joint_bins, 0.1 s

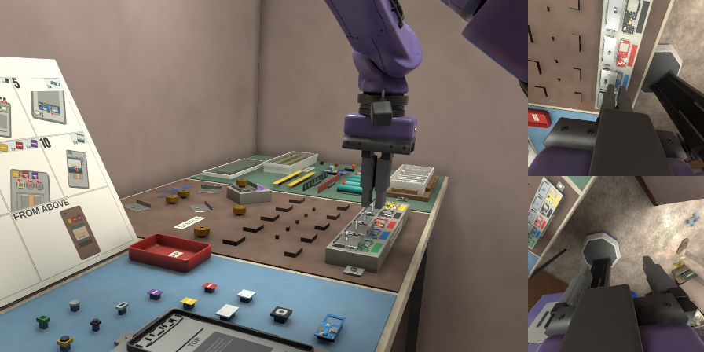R joints 151 68 69 122 1 -139 109, 338 -257 308, 0 0 -100, 0 -100 0, 94. L joints 132 27 49 117 -43 -70 32, 417 94 78, 1 0 -100, -83 -55 0, 8. Torso joints 687. Base. Camera -70 591 252, 83 -52 -21, -52 -85 3

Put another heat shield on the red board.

127 127 128 127 127 128 127 255 127 128 128 127 128 128 127 25 128 129 128 128
